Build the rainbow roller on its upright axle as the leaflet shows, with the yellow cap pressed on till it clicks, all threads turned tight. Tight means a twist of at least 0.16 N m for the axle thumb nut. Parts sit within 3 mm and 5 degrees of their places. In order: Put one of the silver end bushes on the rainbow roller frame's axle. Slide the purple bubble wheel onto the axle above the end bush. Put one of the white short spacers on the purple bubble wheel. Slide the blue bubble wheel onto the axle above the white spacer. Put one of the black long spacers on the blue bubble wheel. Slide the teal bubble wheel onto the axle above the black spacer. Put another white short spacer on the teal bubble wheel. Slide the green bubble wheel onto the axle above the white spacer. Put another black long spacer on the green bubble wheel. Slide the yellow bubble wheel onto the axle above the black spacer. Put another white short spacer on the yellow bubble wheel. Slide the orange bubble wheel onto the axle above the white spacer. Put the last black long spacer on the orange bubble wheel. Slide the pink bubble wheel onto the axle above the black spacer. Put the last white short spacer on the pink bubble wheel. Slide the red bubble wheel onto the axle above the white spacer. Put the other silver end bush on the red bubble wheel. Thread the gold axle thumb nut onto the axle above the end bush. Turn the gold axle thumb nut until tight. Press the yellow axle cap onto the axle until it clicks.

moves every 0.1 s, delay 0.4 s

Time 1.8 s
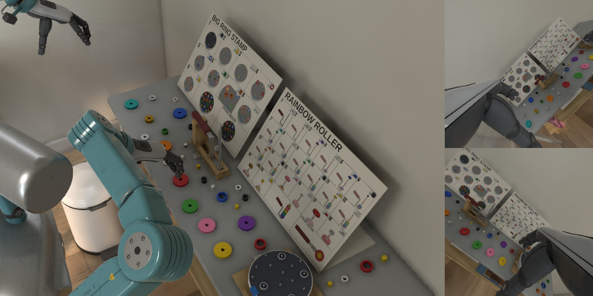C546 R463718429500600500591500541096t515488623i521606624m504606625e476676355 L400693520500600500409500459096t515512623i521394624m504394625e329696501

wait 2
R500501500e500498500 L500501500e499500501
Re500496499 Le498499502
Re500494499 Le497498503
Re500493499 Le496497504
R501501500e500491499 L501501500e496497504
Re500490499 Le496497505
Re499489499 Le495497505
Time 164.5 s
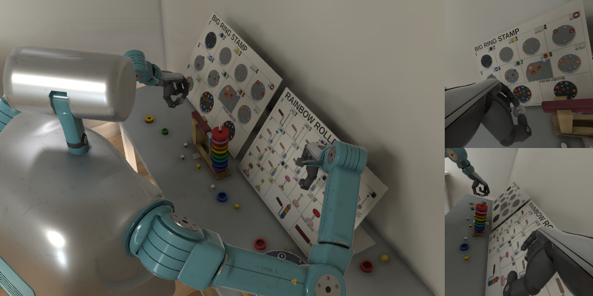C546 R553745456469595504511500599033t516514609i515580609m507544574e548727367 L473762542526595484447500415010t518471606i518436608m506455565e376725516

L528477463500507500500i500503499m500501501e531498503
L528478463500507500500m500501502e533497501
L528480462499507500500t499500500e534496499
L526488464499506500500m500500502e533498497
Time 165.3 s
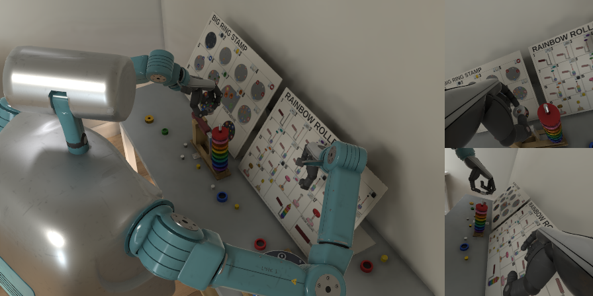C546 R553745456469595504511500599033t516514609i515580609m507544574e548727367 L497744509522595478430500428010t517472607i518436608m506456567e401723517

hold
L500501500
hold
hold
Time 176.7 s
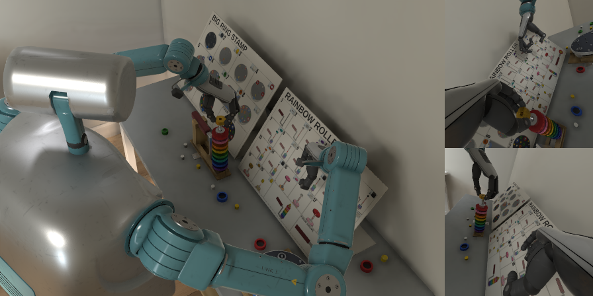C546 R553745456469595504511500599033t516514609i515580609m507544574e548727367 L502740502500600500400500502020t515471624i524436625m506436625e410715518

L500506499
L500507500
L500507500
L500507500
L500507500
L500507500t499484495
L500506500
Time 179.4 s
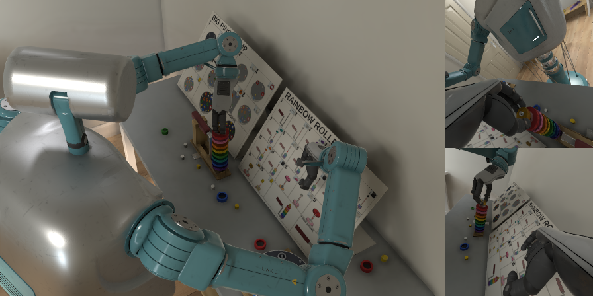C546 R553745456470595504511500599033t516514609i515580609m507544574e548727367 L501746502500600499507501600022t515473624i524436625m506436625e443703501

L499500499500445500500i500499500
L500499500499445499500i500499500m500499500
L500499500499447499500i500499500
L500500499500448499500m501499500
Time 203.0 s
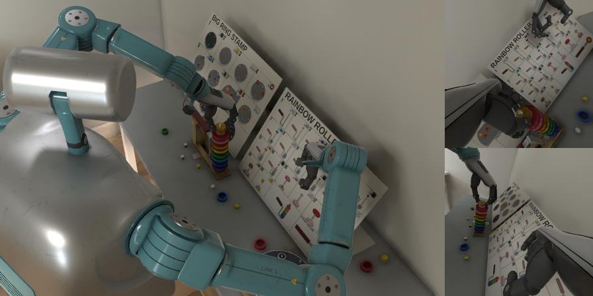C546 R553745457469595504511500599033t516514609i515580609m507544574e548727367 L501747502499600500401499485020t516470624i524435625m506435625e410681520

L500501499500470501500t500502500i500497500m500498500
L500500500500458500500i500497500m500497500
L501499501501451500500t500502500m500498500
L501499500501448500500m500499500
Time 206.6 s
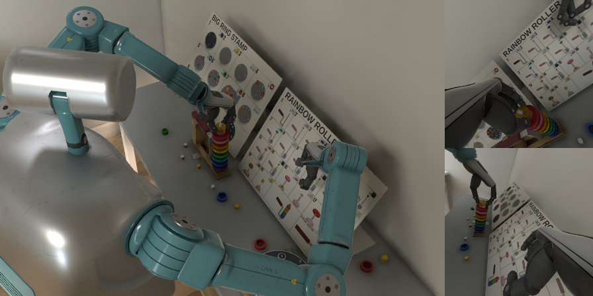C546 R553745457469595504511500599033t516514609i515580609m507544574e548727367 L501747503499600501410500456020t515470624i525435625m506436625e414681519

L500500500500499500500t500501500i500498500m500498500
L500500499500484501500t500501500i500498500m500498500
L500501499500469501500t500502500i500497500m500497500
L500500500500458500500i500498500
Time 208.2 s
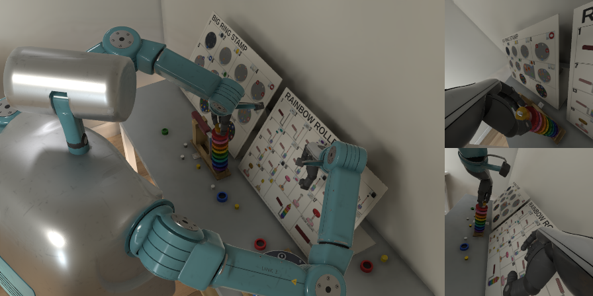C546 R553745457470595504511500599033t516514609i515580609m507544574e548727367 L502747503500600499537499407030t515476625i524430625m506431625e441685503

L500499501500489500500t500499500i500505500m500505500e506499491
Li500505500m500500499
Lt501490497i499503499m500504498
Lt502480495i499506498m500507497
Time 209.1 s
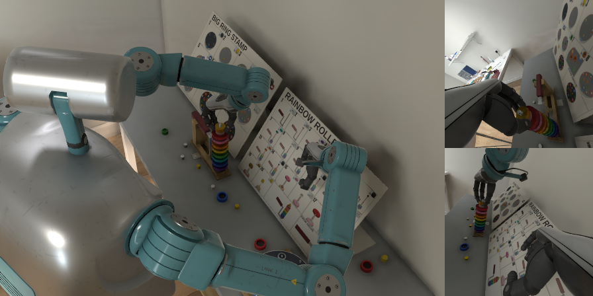C546 R553745456469595504511500599033t516514609i515580609m507544574e548727367 L502747503500600500590500456021t515472624i524436625m506435625e454689488

L500500501500553499500t502482494i499509497m500509497e472482530
L499500501500554500500t502479493i499510497m500510497
L499500501500554500500t502477492i498511497m499511496
L500500501499554500500t501476492
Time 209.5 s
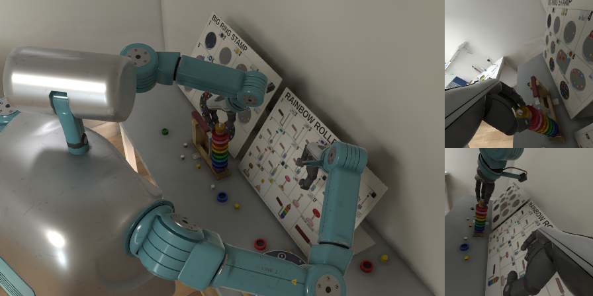C546 R553745456469595504511500599033t516514609i515580609m507544574e548727367 L502747502500600500577500436021t515471624i524435625m506435625e451689493

L500500501499555500500
L500500500500555500500i498511496m500510496e457495525
L500500500500555500500
L500500500499554500500e459501518
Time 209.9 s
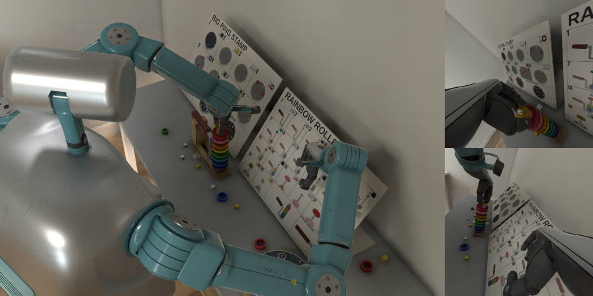C546 R553745456469595504511500599033t516514609i515580609m507544574e548727367 L502747503500600501507500400020t516471624i524436625m506436625e438682505

L500500500499550500500
L500500500499546500500
L501500500499539499500e484502505
L501500501500528499500
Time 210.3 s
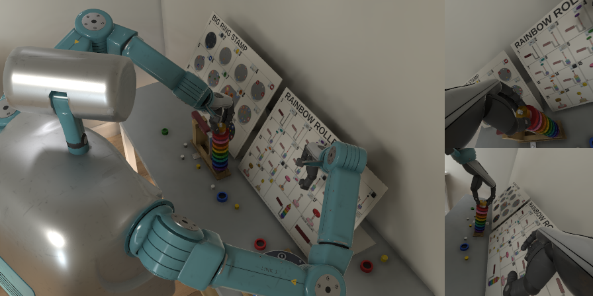C546 R553745457469595504511500599033t516514609i515580609m507544574e548727367 L502747503500600501432500427020t516471624i523435625m506436625e421681516

L500499501500517499500
hold
hold
hold
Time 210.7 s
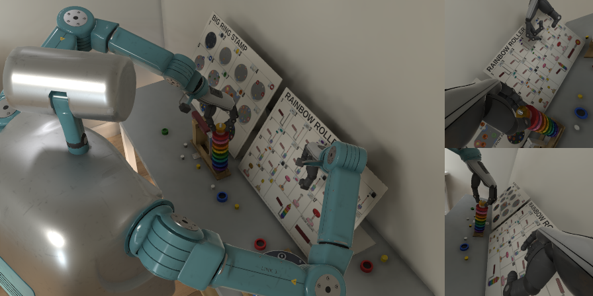C546 R553745457469595504511500599033t516514609i515580609m507544574e548727367 L502747503500600500400500491020t516471624i523436625m506436625e409682520

L501500500500493500500t500487496i499506498m500506498
L500500500500485501500t500499500i500501500m500501500
L500500499500472501500t500501500i500499500m500499500e507499498
L500500500500461501500t501501500i500498500m500499500
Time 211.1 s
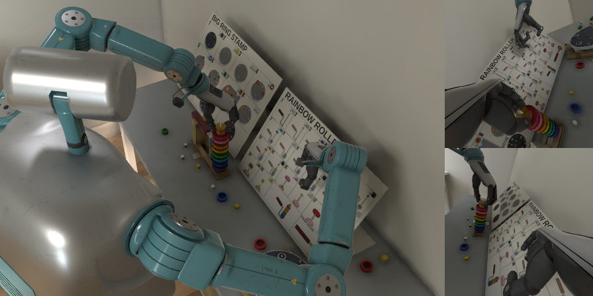C546 R553745457469595504511500599033t516514609i515580609m507544574e548727367 L502747503500600500400500502020t516471624i523435625m506436625e409683521

L500501500500453500500t501501500i500497500m500498500
L500501500501448500500t501502500i500497500m500498500e534497487
L501500500501446500500t500503500i500497500m500497500
L501499500501445500500i500499500e543499478
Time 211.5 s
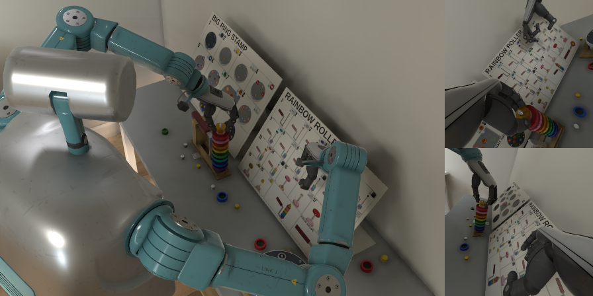C546 R553745456469595504511500599033t516514609i515580609m507544574e548727367 L502747502499600500404499471024t515473625i523435625m506435626e412682520

L500500500501445501500t500501500
L499500500501445501500
L499501499500445501500e537510472
L499501499500445501500
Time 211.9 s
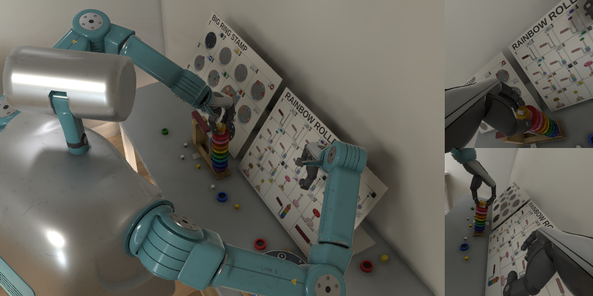C546 R553745456469595504511500599033t516514609i515580609m507544574e548727367 L502747503500600499451500413029t515476625i523431625m506432626e428682512

L500500499500445500500
L500501499500446500500t500498500m501501500e529515469
L500501499500456501500t500493500i500504500m501506500e524505470
L500500500501472501500
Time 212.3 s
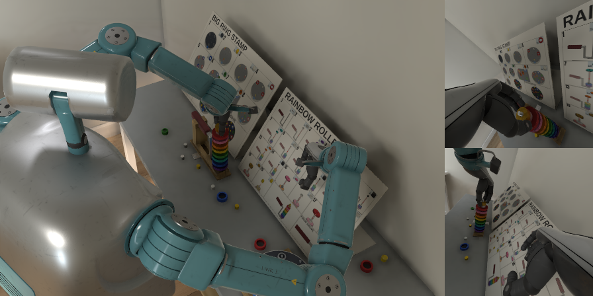C546 R553745457470595504511500599033t516514609i515580609m507544574e548727367 L502747503500600500531500405030t515476625i523431625m506431626e444686501

L500499501501486500500t500494500i500504500m500506500e507498489
L500500500500495500500t500499499i500505500m500501499
L500500500t500496499i501500500m499503499
L500500500500500500500t501487496i500504499m499507497
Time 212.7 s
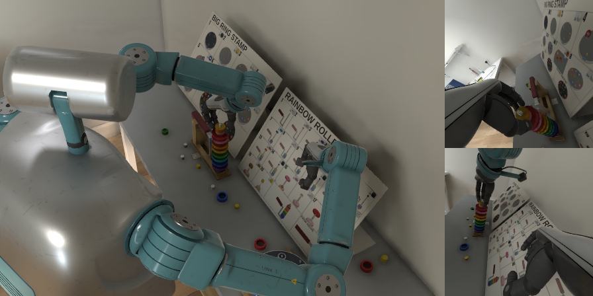C546 R553746456469595504511500599033t516514609i515580609m507544574e548727367 L502747502500600500586500449025t515473625i523433625m507434626e453690489

Lt502480494i499506498m499510496
L500500500500504500500
L500500500500511500500t502482495i499506498m500510496e494498508
L500500501500525500500e485500519
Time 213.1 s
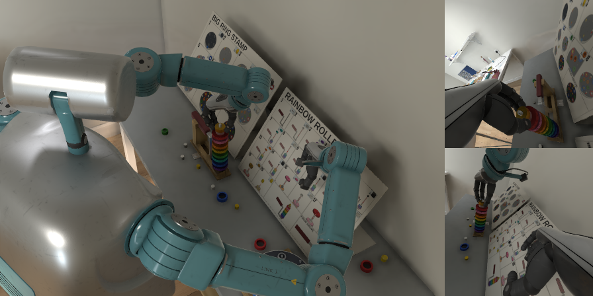C546 R553745457469595504511500599033t516514609i515580609m507544574e548727367 L502747503500600500590500456023t515473625i524435626m507434626e454689488

L500500501500541500500i499507498
L500500501500551499500t501482494
L500500501499554500500t501479494i498508498m499511496e471479528
L499500501499555500500t501477492i498509497m499512495
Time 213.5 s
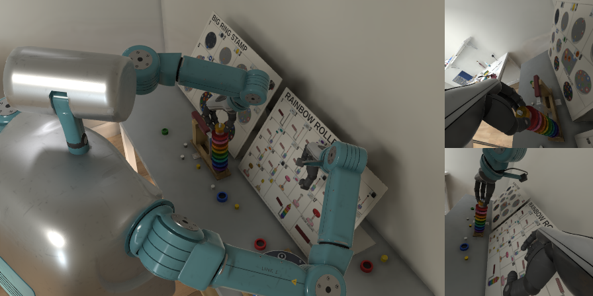C546 R553745456469595504511500599033t516514609i515580609m507544574e548727367 L502747502500600500584500445020t516471624i524436625m506435626e453689489

L499500501500555500500t501476492i498510497m499513495
L499500501500554500500
L500500501499554500500m500512495
L500500501499554500500
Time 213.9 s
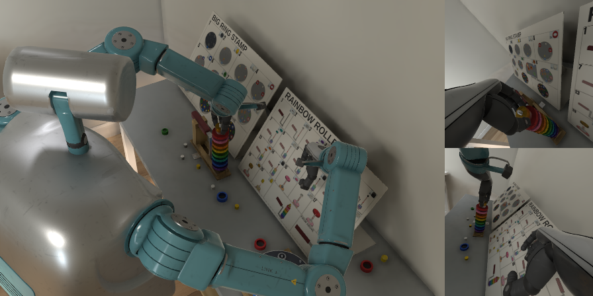C546 R553745456469595504511500599033t516514609i515580609m507544574e548727367 L502747503500600500512500401020t516471624i523436625m506436625e439682504

L500500501499554500500e459501519
L500500501499552500500
L500501501499548500500e472503510
L500500501499542499500
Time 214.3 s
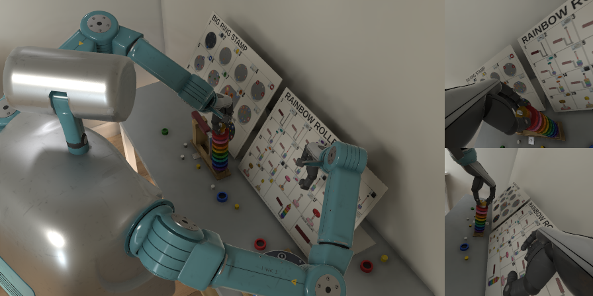C546 R553745456469595504511500599033t516514609i515580609m507544574e548727367 L502747502499600500436500423020t516471624i523436625m507436625e422681515

L501500501499530499500
L502500501499519499500
L501500501500509499500t499479493i499508497m499510496
Lt499482494i499507498m499509497e499498500
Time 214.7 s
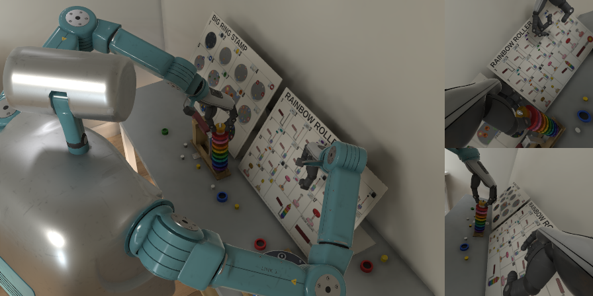C546 R553745456469595504511500599033t516514609i515580609m507544574e548727367 L501747502499600500401499484020t516471624i523437625m507436625e410682520

L500500500500501500500t498479493i499508497m499510496
Lt499477492i499509497m500511495
Lt499476492i499510497m500512495
L501500500500498500500t499483495i499507498m500509497
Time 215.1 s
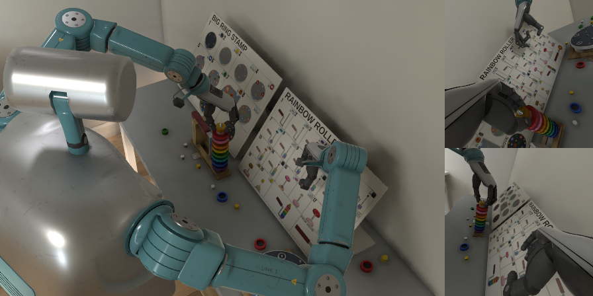C546 R553745456469595504511500599033t516514609i515580609m507544574e548727367 L502747503500600500400500501020t517471624i523436625m506436626e409683521

L500500500500492500500t499495499i500502500m500502500
L500500500500484500500t500501500i500499500m500499500
L500501500500471501500t500501500i500498500m500499500
L500501500500460501500t501502500i499498500m499499500
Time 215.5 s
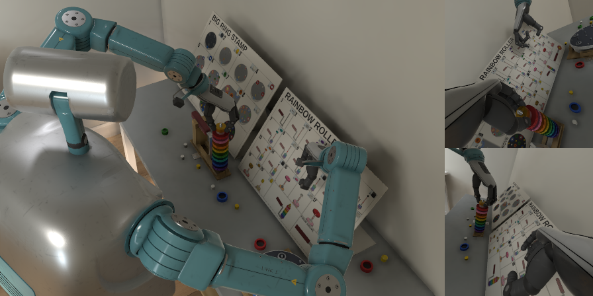C546 R553745457469595504511500599033t516514609i515580609m507544574e548727367 L502747503500600500400500501020t516471624i524436625m506436626e409683521

L500500500500453500500t501502500i499497500m499498500
L500499500500448499500t501503500i500497500m500497500
L501499500501446500500
L501500500501445501500i501500500e545502477
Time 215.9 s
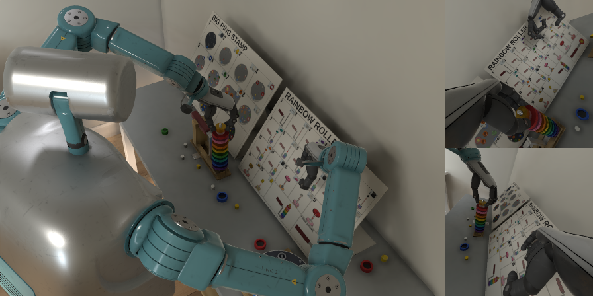C546 R553745456469595504511500599033t516514609i515580609m507544574e548727367 L502748503499600500408499461025t515473625i524434625m506433626e413681519

L500501499500445501500i500501500
L499501499501445500500m500500499
L499501499501445501500e538510471
L500500499500445501500t499500500
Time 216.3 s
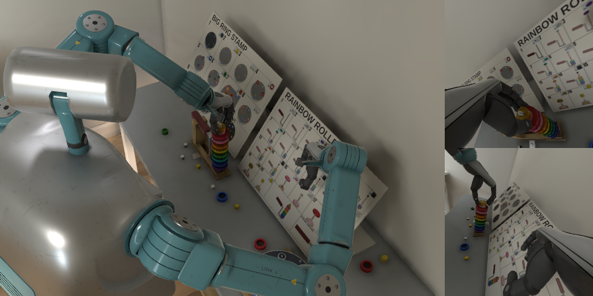C546 R553745456470595504511500599033t516514609i515580609m507544574e548727367 L502747503500600499453500412030t516476625i524431625m506431626e424681515

L501500499500446500500i500499500
L499501499500446500500t499498500i500501500m500501500e529514469
L499501499500457501500t499494500i500504500m500505500e522504471
L500500500500473500500
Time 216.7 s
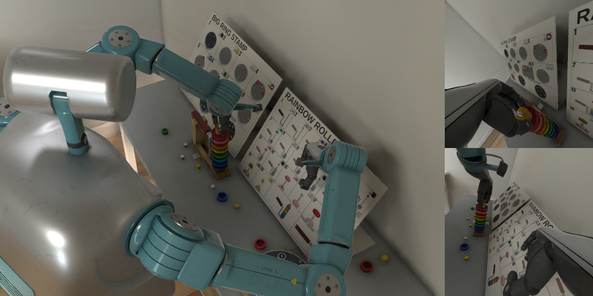C546 R553745457469595504511500599033t516514609i515580609m507544574e548727367 L502747503500600500533500406030t516476625i524432625m506431625e441685503

L500499501500487500500t500494500i500504500m500505500e507499490
L500500500500496500500t501497499i500501500m500501499
Lt502488497i499504499m500505498
Lt503480493i499508497m500509496
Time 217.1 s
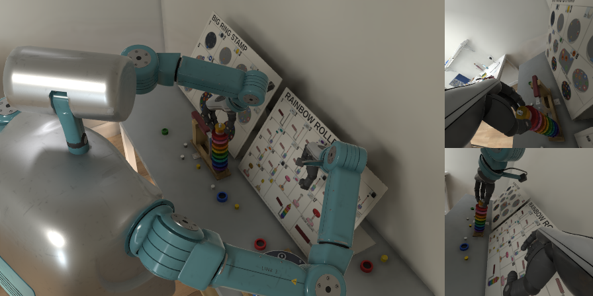C546 R553745456470595504511500599033t516514609i515580609m507544574e548727367 L502747503500600500586500449025t515473625i524434625m506433625e452690491

Lt503476491i498511496m500512495
L500500500500505500500t503477492
L500500500500512500500i498512496e494500509
L499500501500526500500i498512497e487500519
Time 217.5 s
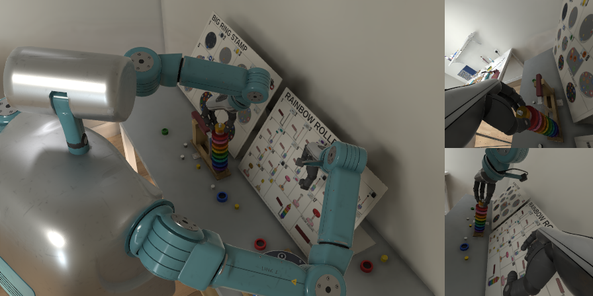C546 R553745456469595504511500599033t516514609i515580609m507544574e548727367 L502747503500600500590500456022t515471625i524435626m506434625e454689488

L500500501500542500500e477497528
L500499501500552500500e474484529
L500500501500555500500t497478493i499510497m500509497e472478527
L500500501499555500500t495479493
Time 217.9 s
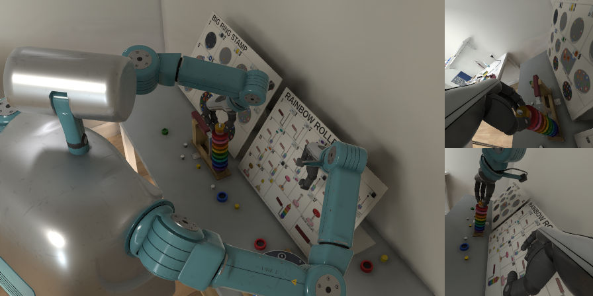C546 R553745456469595504511500599033t516514609i515580609m507544574e548727367 L502748502500600500579500438020t518470624i524435625m506435625e451689492

L500500500499554500500t492478492
L500500500499554500500t490478491i499511496
L500500501500491500500t488478492i499510497e505500496
Li499504499m500510496
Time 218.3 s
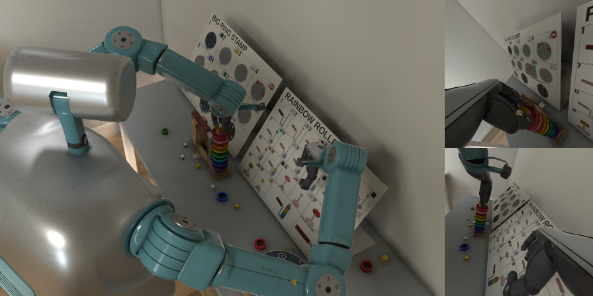C546 R553745456469595504511500599033t516514609i515580609m507544574e548727367 L502748503500600500521501402018t523469624i523436625m506437624e443684501

hold
Lt495480493i500501500m499513495
hold
L497501502500499501500
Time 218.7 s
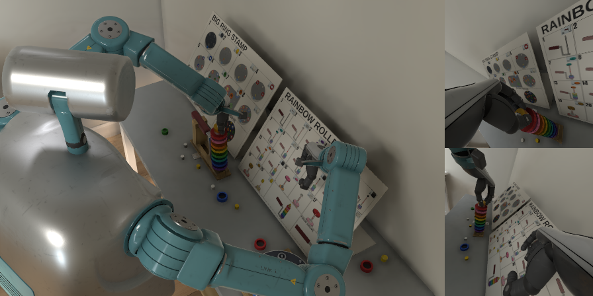C546 R554746456469595504511500599033t516514609i515580609m507544574e548727367 L503747502500600500497500400014t517467624i523443623m507434625e437682506

L496501502500502501500
L496501502500506500500
L495501503500508500500
L495501503500508501500
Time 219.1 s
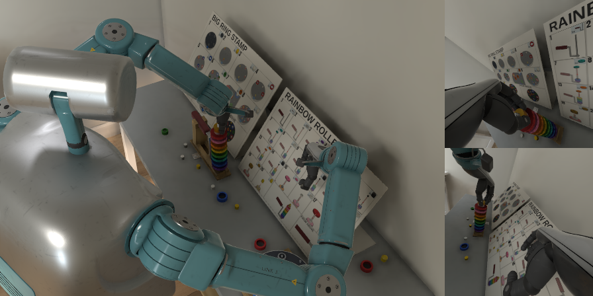C546 R553746456469595504511500599033t516514609i515580609m507544574e548727367 L503747502500600500497500400014t517468624i523442624m507434625e437682506

L495501503500508501500
L495501503500508501500t491480492
L495501503500506501500
L499500501500499500500
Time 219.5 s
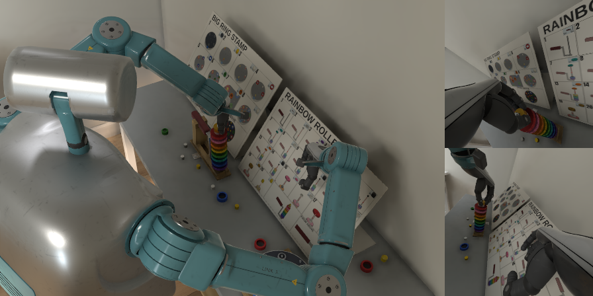C546 R553745456469595504511500599033t516514609i515580609m507544574e548727367 L502747502500600500485500401014t519467624i524442624m506435625e434681508

hold
Lt488481492
L498500501
hold
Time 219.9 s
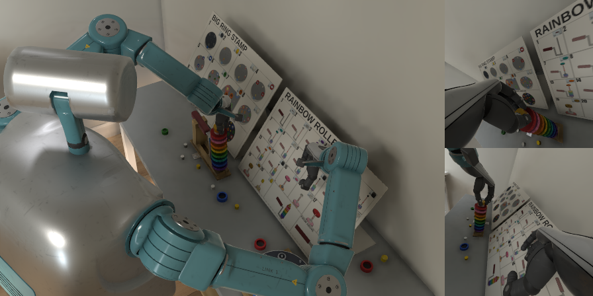C546 R553745456469595504511500599033t516514609i515580609m507544574e548727367 L502747502500600500478500403013t520467624i524441624m506435625e433681509

L499500500500500500500
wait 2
Lt490482492i500501499m500514494
Lt495485494m500513494
Lt495493498i500501500m500506498
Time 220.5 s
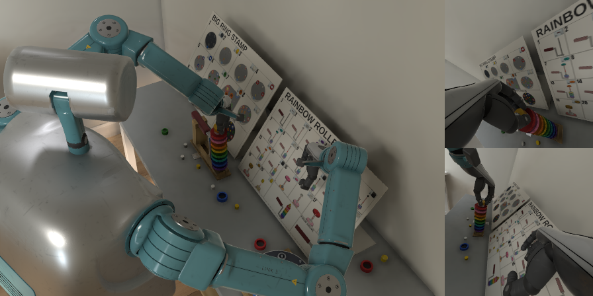C546 R553745457469595504511500599033t516514609i515580609m507544574e548727367 L503747502501600501478501402013t518466624i524442624m506434625e433681509

Lt500501500i500500501m500500501
Lt499501500i500499500m500499500
Lt499502500i500498500m500498500
Lt498502500i500497500m500498499
Lt498504500i500496500m500496500
Lt496508500i500492501m500495500
Lt495509500m500497500
Lt495508500i500494501m500501500
Lt498502500
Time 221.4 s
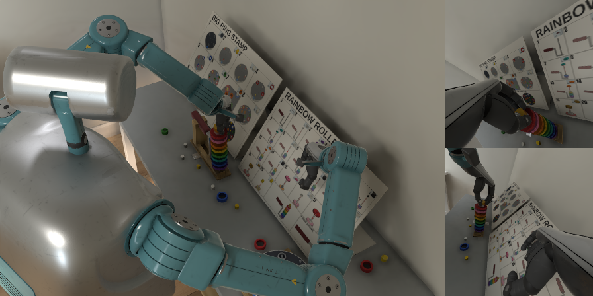C546 R553745456469595504511500599033t516514609i515580609m507544574e548727367 L502747502501600501478501402019t520469624i524439624m506431625e433681509

Lt500499500
Li500499500
hold
hold
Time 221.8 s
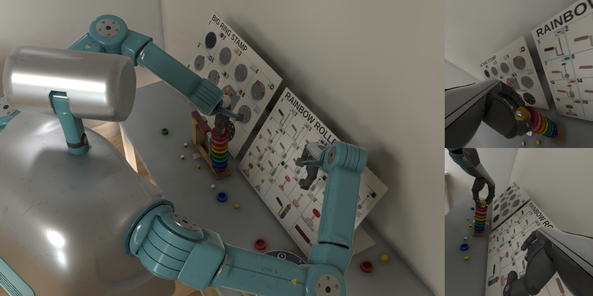C546 R553745457469595504511500599033t516514609i515580609m507544574e548727367 L502747502500600500478501402033t515478624i524431625m506429626e433681509

L500500501500492500500
L499500501500483500500t501496500i500502500m500503499
L499500502500468500500t500499500i500501500m500501499
L499500502500454500500t500496500i500502500m500503499e528510478
L499500500500448500500t500501500i500499500m500499500
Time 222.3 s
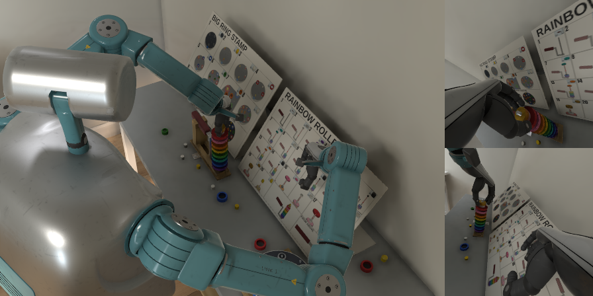C546 R553745457469595504511500599033t516514609i515580609m507544574e548727367 L502747502501600500480501402032t515477624i524430625m506430626e433681509

L499500500500447500500
L498501500500447501500i500499500e526514471
L498501500500449501500t500498500i500502500m500502500e525505468
L500500500500462500500t500496500i500504500m500504500e517500474
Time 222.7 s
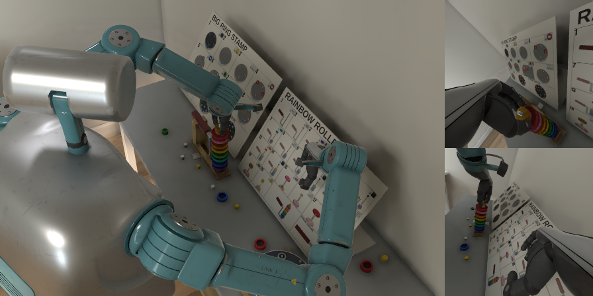C546 R553745456470595504511500599033t516514609i515580609m507544574e548727367 L502747503501600500543500410027t515474624i524432625m506432625e444686500

L500498500501478499500t500501500i500504500
L500499501501490500500i500504500m500504500
L500500501500497500500i500504500m500504500
Li500504500
